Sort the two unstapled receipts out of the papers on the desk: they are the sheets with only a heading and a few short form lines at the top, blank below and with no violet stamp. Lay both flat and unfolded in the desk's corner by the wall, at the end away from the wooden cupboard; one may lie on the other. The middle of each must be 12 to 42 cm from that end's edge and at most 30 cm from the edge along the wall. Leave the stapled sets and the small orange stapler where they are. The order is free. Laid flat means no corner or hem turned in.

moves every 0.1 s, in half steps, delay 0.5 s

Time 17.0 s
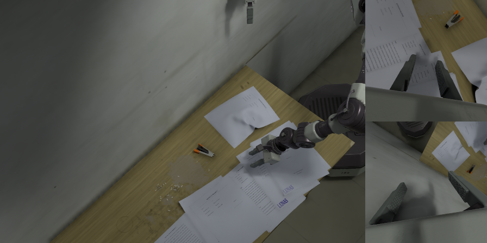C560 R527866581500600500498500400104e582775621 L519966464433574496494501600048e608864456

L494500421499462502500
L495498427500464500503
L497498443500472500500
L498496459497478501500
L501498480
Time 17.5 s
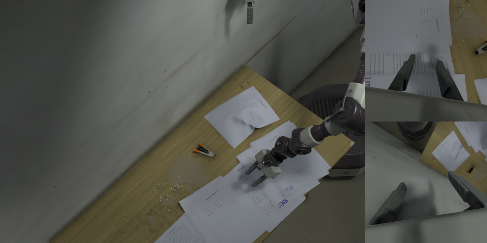C560 R527866581500600500498500400104e582775621 L516967441438573473460500592049e605866458

hold
L502496501500500500500
hold
hold
L497510501
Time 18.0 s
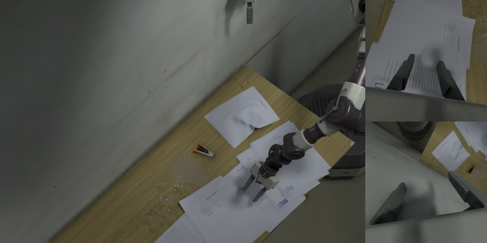C560 R527866581500600500498500400104e582775621 L515967426446573458439500579052e600870461

L494526499
L490542497
L493546497500498500500
L496540498
L502526501
L504512502
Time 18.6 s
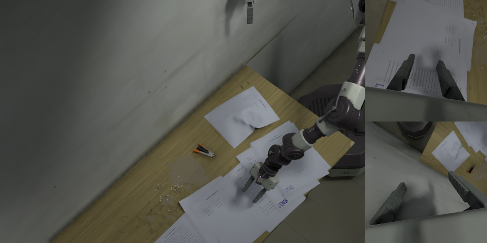C560 R527866581500600500498500400104e582775621 L514968426446573458438500579052e599871462

hold
hold
hold
hold
L505508504501500498490
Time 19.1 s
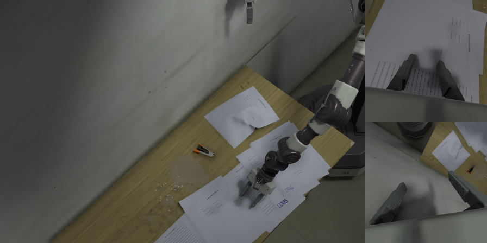C560 R527866581500600500498500400104e582775621 L512978424446573457438500578052e594880471

L504510502501500498490
L504512502501502498490
L502510505501502498490
L502510505501500498490
L503510504502500496490
